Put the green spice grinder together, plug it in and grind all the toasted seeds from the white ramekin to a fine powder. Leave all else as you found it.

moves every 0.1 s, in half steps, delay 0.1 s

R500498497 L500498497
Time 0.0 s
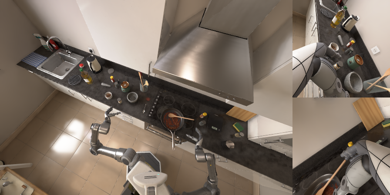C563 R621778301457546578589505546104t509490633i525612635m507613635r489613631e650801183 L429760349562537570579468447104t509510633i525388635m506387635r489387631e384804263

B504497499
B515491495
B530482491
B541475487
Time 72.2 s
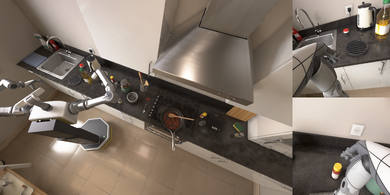C563 R375779469471592527568500574104t509490633i525611635m507612635r489613632e426728368 L199779423531595495488499401104t509510633i525387635m507388636r489387631e132731329

hold
hold
Ri499502499m499493500r499498500
Ri496502499m498466494r499478500
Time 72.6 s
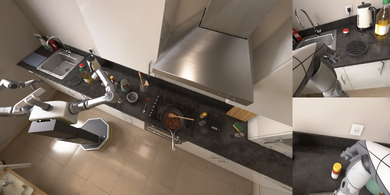C563 R375779469471592526568500574104t509490633i525611635m507612635r489613632e427728368 L200779423531595495488499401104t509510633i525387635m507388636r489387631e132731329

Ri493502499m499442470r499445484
Ri493503498m501446451r500437457
Rm502470458r501456443
Rm501491478r501484457
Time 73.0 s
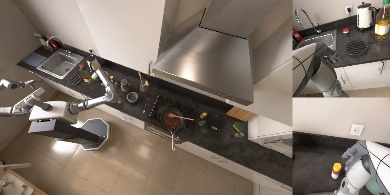C563 R375779469471592526568500573074t509490633i517610635m506551597r488550603e427728368 L200779423531595495488499401104t509510633i525387635m507388636r489387631e132731329

Rm500498492
Ri500504499m500500494r501500494
Rt501505501i500501500
R507504503499498498500t501508501i499497500r500500499
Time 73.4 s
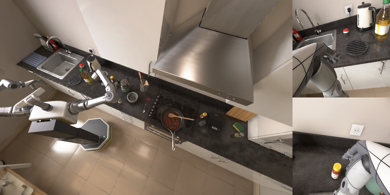C563 R375779469471592526568500574072t509490633i516609635m506547581r489543572e427728368 L200779423531595495488499401104t509510633i525387635m507388636r489387631e132731329

R516512509496494498500t502511501i500492501
R529526521491486497500t502511500i500490500
R543538533487480495500t502511500i500490500
R557550543485476493500t502511500i500491499
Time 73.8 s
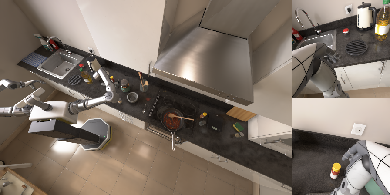C563 R378782471472593522564502577057t511502634i516601636m506547580r489543571e427729369 L200779423531595496488499401104t509510633i525387635m507388636r489387631e132731329

R563556549484472491500t502511500i500491499
R566558549481470491500t502511500i500490500
R563558549481472491500t502510500i500489500
R558554545485474493500t501508500i500489500
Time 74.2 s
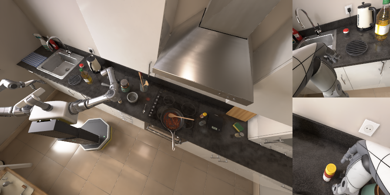C563 R390794480474597504549509587037t513515634i516589635m506547580r489543571e427734377 L200779423531595496488499401104t509510633i525387635m507388636r489387631e132731329

R549548539488478494500t500509499i501489499m500500499r500500499
R536532526491484494500t499496500i500499500m501500500r501500500
R520518515494490495500t500497500i500499500
R508506504t500499501m500500501r500500501
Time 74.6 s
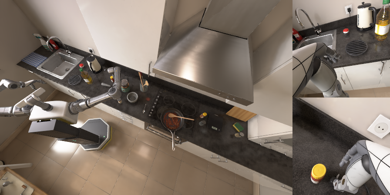C563 R400803488479597491535516592023t514524634i517577635m507547580r489543571e427741386 L200779423530595495488499401104t509510633i525387635m507388636r489387631e132731329

R502500499t501515498i501486498m500500499r500500499
Rt503531492i504471491m500500496r500500497
Rt500499500i499502500m499500500r499500500
Rt498490502i498513503m500500502r500500501
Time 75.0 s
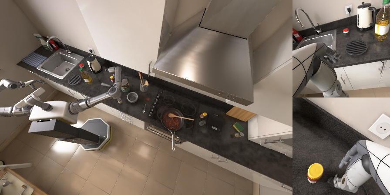C563 R402805489480597489533517593000t517540630i519559631m507547578r490543570e427742387 L200779423530595496488499401104t509510633i525387635m507388636r489387631e132731329

Rt497483504i497519505m500500502r500500502
Rm500500501
R499496498
hold
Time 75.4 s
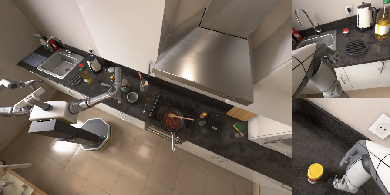C563 R402805489480597489533517593022t514524634i516578636m507547580r489543571e427742387 L200779423530595495488499401104t509510633i525387635m507388636r489387631e132731329

hold
hold
R498504497
R497512495502500499500
R495526493502500496500
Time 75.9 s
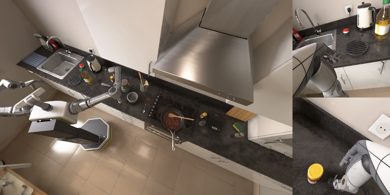C563 R401805489480597490533517593023t514524634i516578636m507547580r489543571e427742387 L200779423530595495488499401104t509510633i525387635m507388636r489387631e132731329

R496538491505502494500
R495550489506504491500
R494556487506504491500
R493554490504502492500
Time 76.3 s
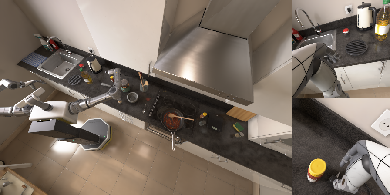C563 R401812488484598492535513593023t514524634i516578636m507547580r489543571e427743387 L200779423530595495488499401104t509510633i525387635m507388636r489387631e132731329

R494550492504502495500
R497544492502502496500
R499536496
R500524497
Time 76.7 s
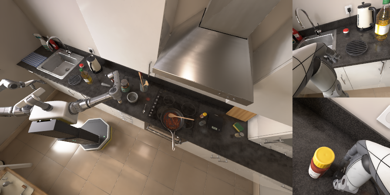C563 R400824487488599495537509592023t514524634i516578636m507547580r489543571e428746388 L200779423530595495488499401104t509510633i525387635m507388636r489387631e132731329

R499514498
R499506498
hold
hold
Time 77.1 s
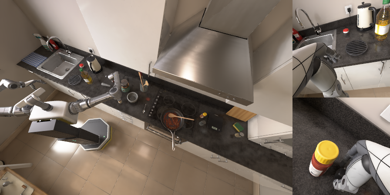C563 R400827487489599495537509592023t514524634i516578636m507547580r489543571e428747389 L200779423530595495488499401104t509510633i525387635m507388636r489387631e132731329

hold
R500496497t501504500i500496500
R502498496t501507500i500493500
R502498496t502510500i500490500
Rt500501500i500498500
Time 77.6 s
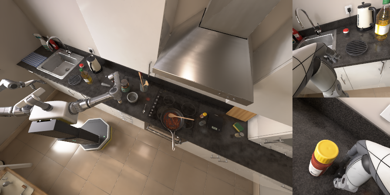C563 R401827487489599495537509592016t515528634i516574636m507547580r489543571e428747389 L200779423530595495488499401104t509510633i525387635m507388636r489387631e132731329

Rt501507498i501493498m500500499r500500499
R499496498t500501499i500496499m500500499
R500490500t501508498i501490498m500500498r500500498
R503484505t501513497i502485496m500500496r500500497
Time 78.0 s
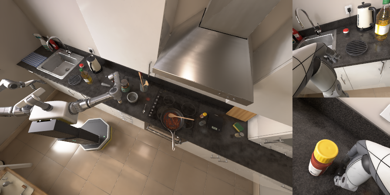C563 R401827487488599495537509592011t515531634i517569635m507547579r489543571e428747388 L200779423530595495488499401104t509510633i525387635m507388636r489387631e132731329

R509480516t501516496i502484495r500500497
R512478531t501516495m500500497r500500497
R516482547500502500500t501516495i502484495m500500497r500500497
R518488558t501516495m500500497r500500497e488520545
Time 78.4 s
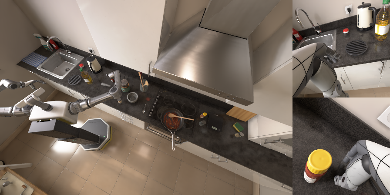C563 R403823493488599495537509592009t516533633i517567635m507547575r489543566e427748392 L200779423530595496488499401104t509510633i525387635m507388636r489387631e132731329

R515490563502502499500t501516496m500500497r500501497
R506490561502504499500t501516496m500500497r500501497
R492494555t501516496m500500497r500501497
R478496549502504499500t501516495m500500497
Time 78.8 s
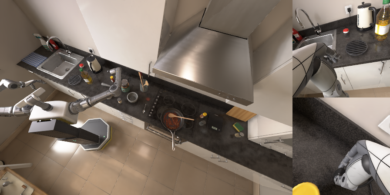C563 R405822504488599495539509591009t516533634i516568635m507547572r489544563e424752399 L200779423530595495488499401104t509510633i525387635m507388636r489387631e132731329

R464500542t501516495m500500497r500501498
R451502539502504499500t501516495m500501498
R443504537502504499500t501515495m500501498r500502499
R440504537502504499500t501515495
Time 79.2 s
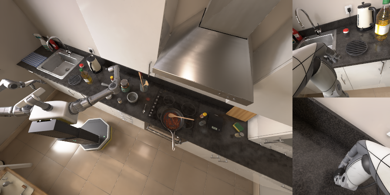C563 R395823514488599496542509590009t516533634i516568635m507548568r489546561e419757411 L200779423530595495488499401104t509510633i525387635m507388636r489387631e132731328

R439502535502504499500t501515495
R441504534t501515495
R446502531500502500500t501515496
R456502524500502500500t500515496
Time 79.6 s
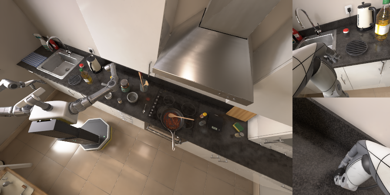C563 R383824521488599496544509589009t516533634i516568635m507548567r489547560e412759420 L200779423530595495488499401104t509510633i525387635m507388636r489387631e132731328

R468500517t500515496
R481500508502502499500t500516495
Rt500516495
R497496500t500515495
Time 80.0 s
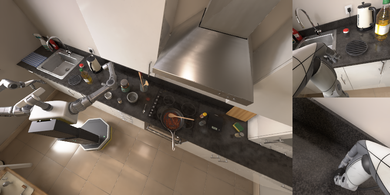C563 R379825524488599496545509589009t516533634i516568635m507548567r489547560e410760424 L200779423530595495488499401104t509510633i525387635m507388636r489387631e132731328

Rt500515495
Rt500515495
Rt500515496
R500500497t500515496
R500502497t500515496
R500506497t500515495
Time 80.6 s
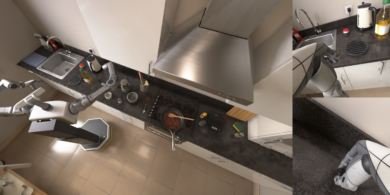C563 R379825524488599497545508589009t516533634i516568635m507548567r489547560e410760424 L200779423531595495488499401104t509510633i525387635m507388636r489387631e132731328

R499510498t500515495
R499510498t500515495
R499506498t500515496
Rt500515496
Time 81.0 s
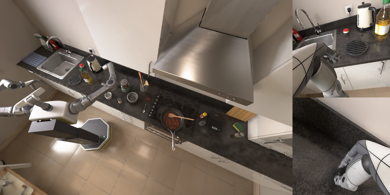C563 R379827524488599497545508589009t516533633i516568635m507548567r489547560e409761424 L200779423531595495488499401104t509510633i525387635m507388636r489387631e132731328

Rt500515496
Rt500516495
Rt500516495
Rt499512497i502488496
Rt500504499i501496499
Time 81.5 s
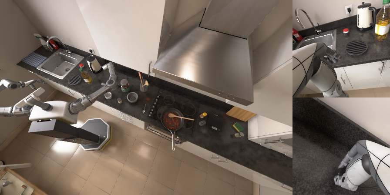C563 R379827524488599497545508589009t516533634i516568635m507548567r489547560e409761424 L200779423531595495488499401104t509510633i525387635m507388636r489387631e132731328

Rt500499500i500501500
hold
Rt500499500
Rt500499500i500500499
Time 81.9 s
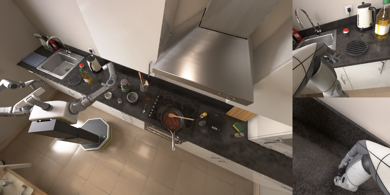C563 R379827524488599497545508589012t515531634i516570636m507548567r489547560e409761424 L200779423531595495488499401104t509510633i525387635m507388636r489387631e132731328

Rt500497500i500502500
Rt499493500i500508500m500499503r500499503
Rt499492500i500509500m500499504r500499506
Rt499495500i500506500m500500508r500499506
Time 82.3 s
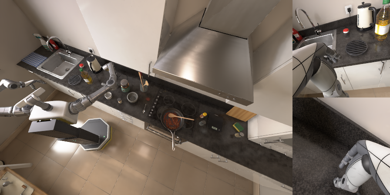C563 R379827524488599497545508589019t515526634i516575635m507548569r489546562e409761424 L200779423531595495488499401104t509510633i525387635m507388636r489387631e132731328

R500498497m500500507r500499506
Rm500500507r500498505
Rm500499505r500498504
Rm500500502
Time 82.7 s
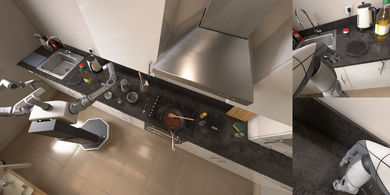C563 R379827524488599497545508589024t514523634i516579635m507547578r489544570e409761424 L200779423531595495488499401104t509510633i525387635m507388636r489387631e132731328

Rm500500502
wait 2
R500490497t499496500i500504500
R500480497t499493500i500508500
R499466498t499492500i500508500
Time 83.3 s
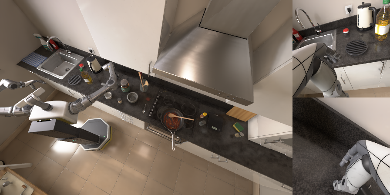C563 R379826524488599497545508589029t513520634i516582635m507547580r489543571e410761424 L200779423531595495488499401104t509510633i525387635m507388636r489387631e132731328

R500454497
R507448495502504499500
R511452492503512498500i500501500
R520464486508520497500
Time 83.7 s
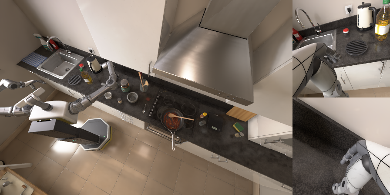C563 R380817524489599498548507587037t513514634i516587635m507547580r489543571e410757423 L200779423531595495488499401104t509510633i525387635m507388636r489387631e132731328

R529476482511526495500
R536486478513532494500
R536490478515534494500
R537492479515534494500
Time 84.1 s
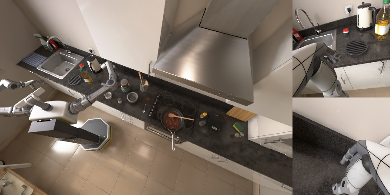C563 R387813521493599510566497575037t513514634i516587635m507547580r489543571e413753418 L200779423531595495488499401104t509510633i525387635m507388636r489387631e132731328

R537492479514536492500
R535492480514536492500
R534492479514534492500
R532492480514534492500
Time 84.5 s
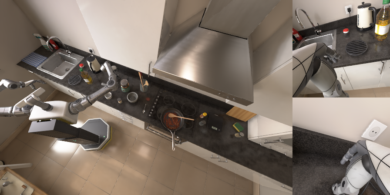C563 R393812518500598520580488559037t513514634i516588635m507547580r489543571e415752416 L200779423531595495488499401104t509510633i525387635m507388636r489387631e132731328

R530494479513536494500
R526494482513536494500
R522496482514536492500
R519496485514536492500
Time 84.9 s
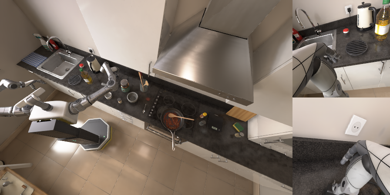C563 R400811515510595529591480536037t513514634i516588635m507547580r489543571e415752416 L200779423531595495488499401104t509510633i525387635m507388636r489387631e132731328

R514496485514536492500
R509496489511536492500
R505498489511536492500
R503498491513536494500
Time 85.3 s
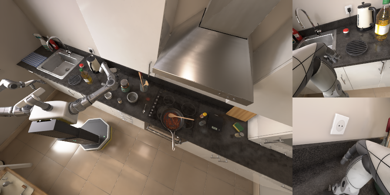C563 R404810512524591534596473506037t513514634i516588635m507547580r489543571e412754421 L200779423530595495488499401104t509510633i525387635m507388636r489387631e132731328

R499498491513536494500e470510538
R494500492511536492500e466502538
R493500493511536492500e459498546
R489502495511536492500e456500545
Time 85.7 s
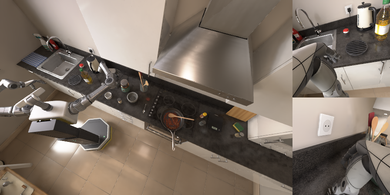C563 R404810511537586535593469479037t513514634i516588635m507547580r489543571e406755427 L200779423530595495488499401104t509510633i525387635m507388636r489387631e132731328

R486502498513536494500e453498545
R482502498513536494500e448502548
R480500499511536492500e443494547
R480502499511536492500e433484551
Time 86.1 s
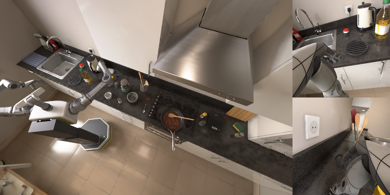C563 R401810510549581532583468454037t513514634i516588635m507547580r489543571e396754436 L200779423530595495488499401104t509510633i525387635m507388636r489387631e132731328

R482502498511536492500e428476550
R482502498513536494500e426478547
R482500498513536494500e427484542
R482500498513536494500e425492540
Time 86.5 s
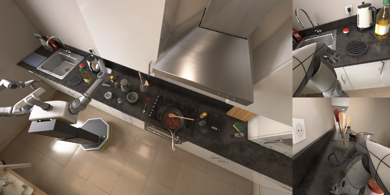C563 R398811510559576526569469434037t513514634i516588635m507547580r489543571e386750443 L200779423530595495488499401104t509510633i525387635m507388636r489387631e132731328

R482500498511536495500e426500537
R484502499511532495500e432508533
R486500500509528496500e440510525
R492500499508520497500e455510519
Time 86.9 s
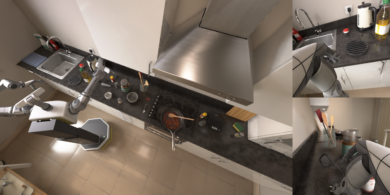C563 R395811510568571517549473417037t513514634i516588635m507547580r489543571e372749449 L200779423531595495488499401104t509510633i525387635m507388636r489387631e132731328

R494498499503512498500
R499498498502504499500
R500500497
R502500496
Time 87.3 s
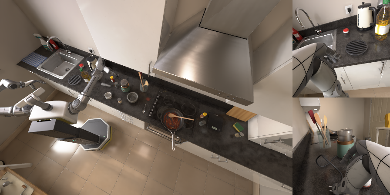C563 R393811510570570514543474413037t513514634i516588635m507547580r489543571e366750452 L200779423531595495488499401104t509510633i525387635m507388636r489387631e132731328

hold
hold
R503504498
R503512498e485506506
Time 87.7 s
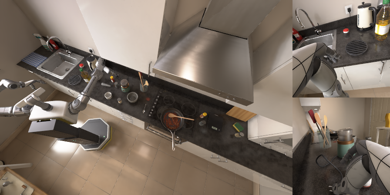C563 R394811510570570514543474413037t513514634i516588635m507547580r489543571e367750452 L200779423531595495488499401104t509510633i525387635m507388636r489387631e132731328

R506526498e481514508
R507536500
R509546499
R512548499
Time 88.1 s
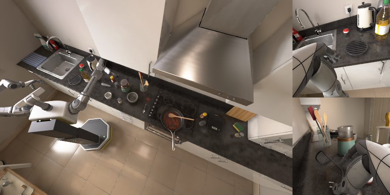C563 R394817510570570514543474413037t513514634i516588635m507547580r489543571e365752452 L199779423531595495488499401104t509510633i525387635m507388636r489387631e132731328

R509546499
R503538498
R500526497
R500516497
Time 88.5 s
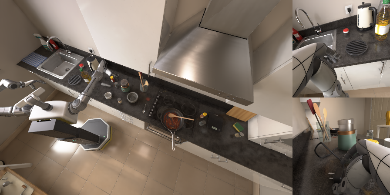C563 R396826511570570514543474413037t513514634i516588635m507547580r489543571e363759453 L200779423531595495488499401104t509510633i525387635m507388636r489387631e132731328

R500506497
hold
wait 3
R502498496
hold
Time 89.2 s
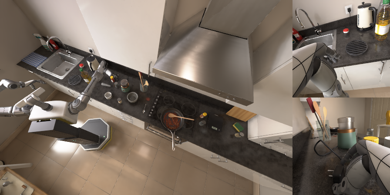C563 R396827511570570514543474413037t513514634i516588635m507547580r489543571e363761453 L200779423531595495488499401104t509510633i525387635m507388636r489387631e132731328

R502500496
hold
hold
hold
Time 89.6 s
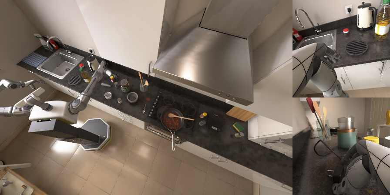C563 R396828511570570514543474413037t513514634i516587635m507547580r489543571e363761453 L200779423531595495488499401104t509510633i525387635m507388636r489387631e132731328

Rt500502500i500496500
Rt501506500i500493500
Rt501509500i500490500
Rt502509500i500489500
Rt499497500i500488500
Rt500505499i501491498
